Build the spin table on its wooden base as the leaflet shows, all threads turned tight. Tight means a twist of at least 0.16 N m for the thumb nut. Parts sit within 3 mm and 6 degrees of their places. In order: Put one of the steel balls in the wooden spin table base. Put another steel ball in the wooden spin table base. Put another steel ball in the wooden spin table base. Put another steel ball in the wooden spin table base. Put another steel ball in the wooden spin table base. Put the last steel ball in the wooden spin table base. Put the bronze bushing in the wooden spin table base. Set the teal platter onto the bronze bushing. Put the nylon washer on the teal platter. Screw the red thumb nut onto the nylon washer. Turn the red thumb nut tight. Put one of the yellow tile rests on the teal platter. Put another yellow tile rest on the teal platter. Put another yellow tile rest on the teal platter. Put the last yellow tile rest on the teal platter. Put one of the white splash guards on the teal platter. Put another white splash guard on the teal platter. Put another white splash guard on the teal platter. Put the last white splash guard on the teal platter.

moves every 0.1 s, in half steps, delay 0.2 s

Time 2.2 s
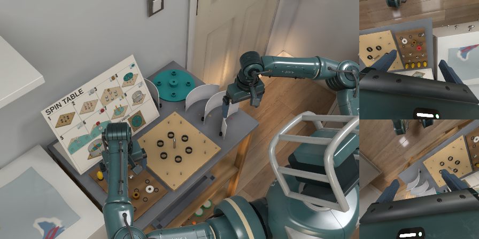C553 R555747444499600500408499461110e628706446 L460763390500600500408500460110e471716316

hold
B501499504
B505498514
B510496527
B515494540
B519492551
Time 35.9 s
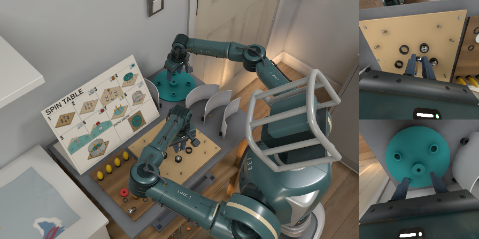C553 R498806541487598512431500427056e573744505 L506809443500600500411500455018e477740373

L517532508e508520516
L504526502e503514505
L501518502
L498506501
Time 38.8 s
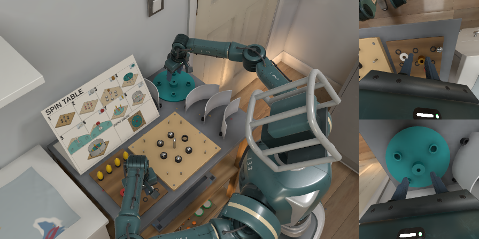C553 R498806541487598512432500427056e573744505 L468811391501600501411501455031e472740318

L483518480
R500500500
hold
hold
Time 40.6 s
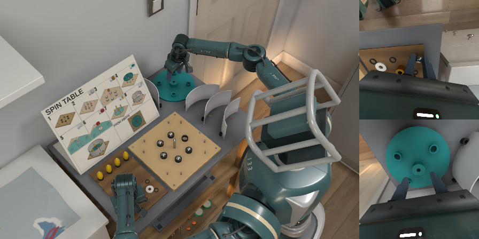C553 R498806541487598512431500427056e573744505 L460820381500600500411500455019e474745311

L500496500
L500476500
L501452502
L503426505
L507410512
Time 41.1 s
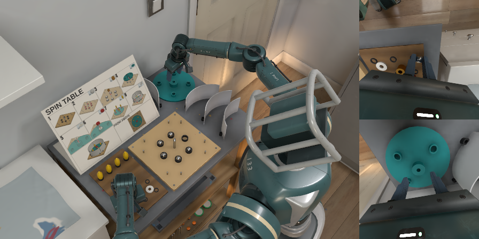C553 R498806541487599512432500427056e573744505 L460818382500600500411500455018e474744310

L522420536e494462525
L538440561
L549466578
L554490587
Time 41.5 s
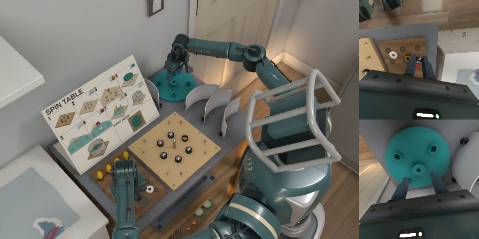C553 R498806541487598512432500427056e573744505 L462801386500600500411500455018e474738312

L555500588
L555500588e492488592
L556500590e498486595
L554500591e503492592
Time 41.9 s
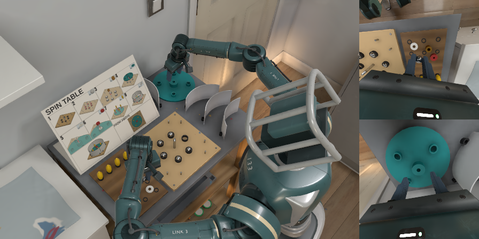C553 R498806541487598512431500427056e573744505 L474796404500600500411500455018e470734330

L554500591e510496595
L555500588e517498595
L555500588e523500594
L555500588e529504592
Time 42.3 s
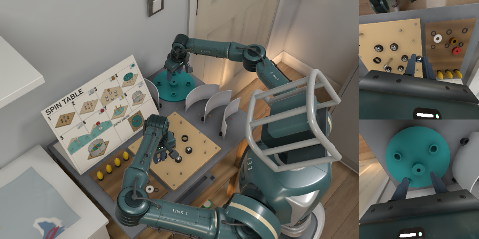C553 R498806541487598512431500427056e573743505 L486796424501600500411500455018e471732352

L556500590e537500590
L555502588
L553516585
L548534576
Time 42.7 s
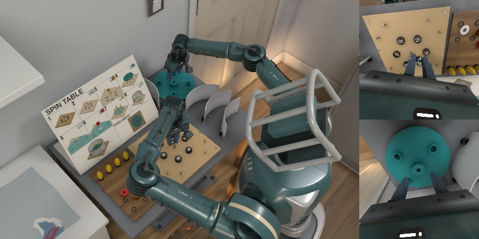C553 R498806541487598512431500427056e573744505 L498797444501600500411500455018e478732373

L532560555
L517576532
L506568513e508534514
L501548502e502518503
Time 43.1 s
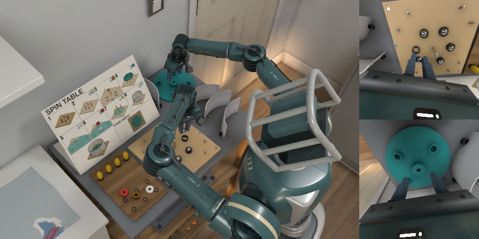C553 R498806541487598512431500427056e573744505 L508804461500600500411500455018e488738390

L499530498
L499522498
L500512500
L500504500
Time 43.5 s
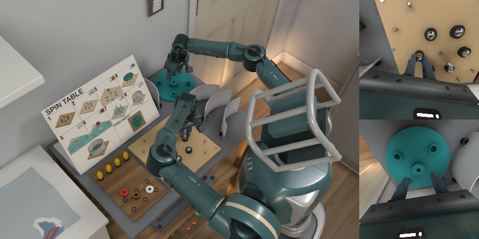C553 R498806541487598512432500427056e573744505 L509816462500600500411500455018e489744392

hold
hold
L499500498500500500511
hold
L500500500
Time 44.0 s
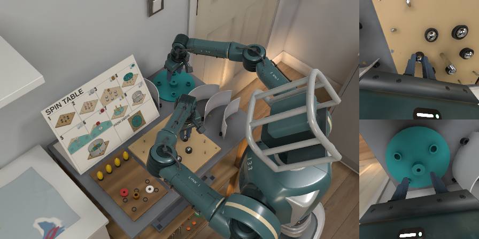C553 R498806541487598512432500427056e573744505 L509817462500600500411500455018e489745392

hold
L500488500
L500464500
L493440493500500500506
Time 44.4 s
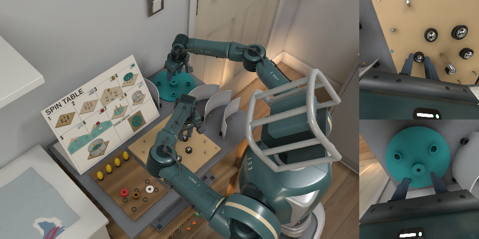C553 R498806541487598512432500427056e573744505 L509817462500600500411500455029e489745392

L485424479
L469428458e470452452
L454454434
L445480419
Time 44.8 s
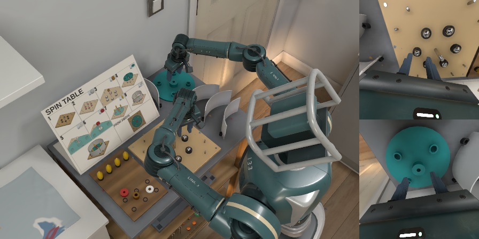C553 R498806541487598512432500427056e573744505 L508805460500600500411500455035e487739389

L440494415
L437500414e460494409
L440500415e468494411
L440500415e473500408
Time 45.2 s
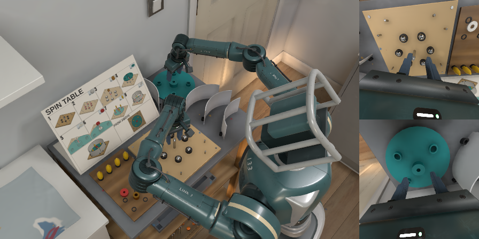C553 R498806541487599512432500427056e573744505 L496799443500600501411501455035e477734371

L439500413e480502407
L439500413e487502407
L440500415e493502410
L440506415e498506414
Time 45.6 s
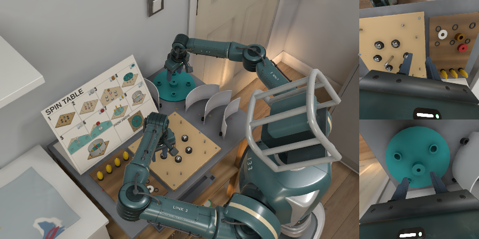C553 R498806541487599512432500427056e573744505 L483799424501600501411501455035e471733350

L441514417
L448532429
L464558450
L478566469
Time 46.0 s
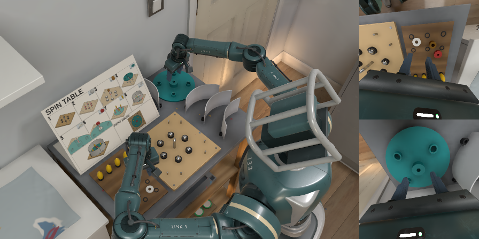C553 R498806541487598512432500427056e573744505 L469800405500600501411501455035e470735330

L490554487
L499534498
hold
L500502500
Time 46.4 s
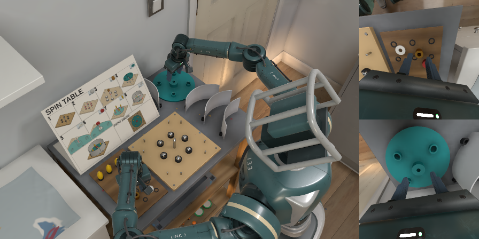C553 R498806541487598512432500427056e573744505 L464813397501600500411501455035e470741324

hold
hold
L500512500
L500526500e499504506
L500528500
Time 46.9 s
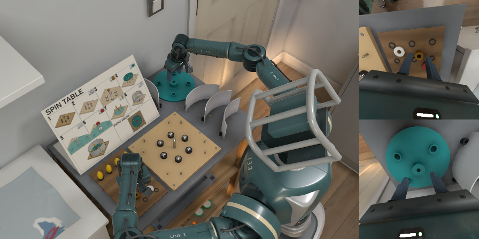C553 R498806541487598512431500427056e573744505 L464814397500600500411500455035e470742324

L500520500
L500512500
L500504500
hold
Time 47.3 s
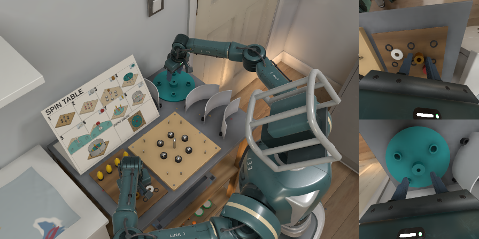C553 R498806541487598512432500427056e573744505 L464820397500600500411500455035e470744325

L500500500500500500465
hold
hold
hold
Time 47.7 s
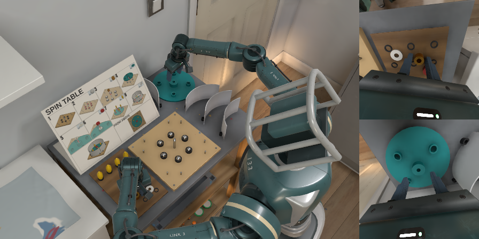C553 R498806541487598512432500427056e573744505 L464820397500600500411500455029e470744325

L502496503
L508484514
L520468528
L536464553
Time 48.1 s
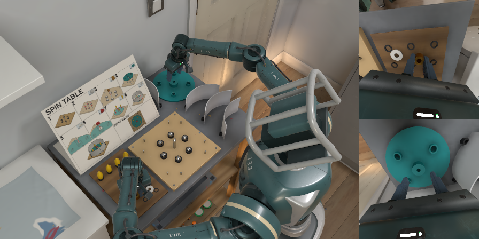C553 R498806541487598512432500427056e573744505 L464820397500600500411500455021e470744325

L548466574
L553468585e498482584
L554470587e504480589
L558472589e509484591
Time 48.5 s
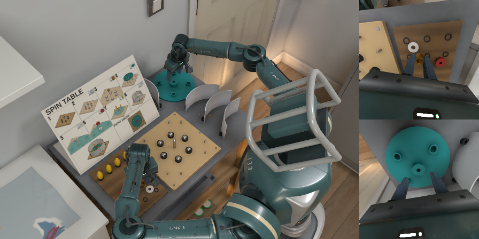C553 R498806541487598512431500427056e573744505 L471813408500600500411500455021e469741335

L557472587e515490588
L557472587e521488586
L556472585e527486585
L555474584e532488581
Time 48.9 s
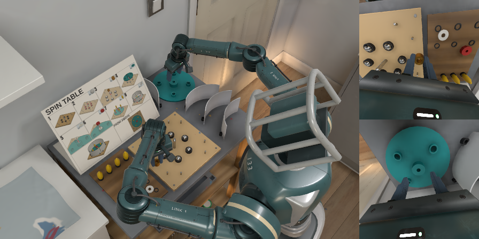C553 R498806541487598512431500427056e573744505 L483806428500600500411500455021e471738355

L550478577
L539486558
L526496538
L512500519
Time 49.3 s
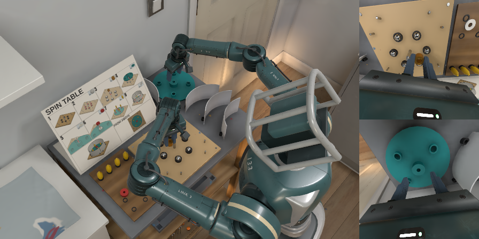C553 R498806541487598512431500427056e573744505 L495801446500600500411500455021e478735374

hold
hold
hold
hold
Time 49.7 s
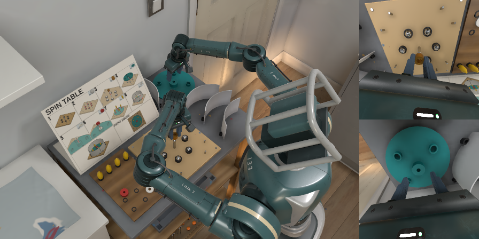C553 R498806541487598512432500427056e573744505 L499800452500600500411500455021e481736379

L500508500500500500505
L500516500
L500524500500510500500
L500528500500522500500
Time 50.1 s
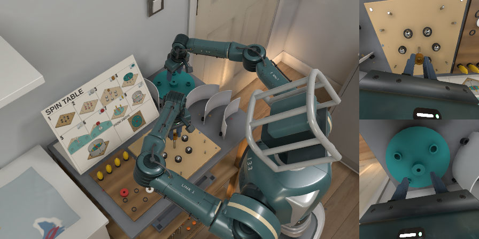C553 R498806541487598512432500427056e573744505 L499801452500600500411500455022e480736379

L500534500500528500500
L500538500500528500500
L500542500500526500500
L500542500500526500500e500516500
